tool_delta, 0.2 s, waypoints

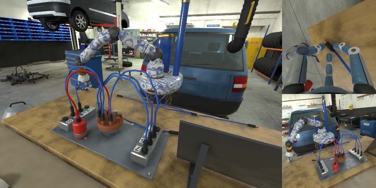R -465 396 1033, -10 92 37, 24 38 -89, 27, tips 0 -22 146, 19 11 146, -19 11 146. Base. Camera 432, 1 39 92, 100 -3 0

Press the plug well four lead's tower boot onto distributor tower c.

R499502510499500500499t500500500i499500500m501500501 B500500500
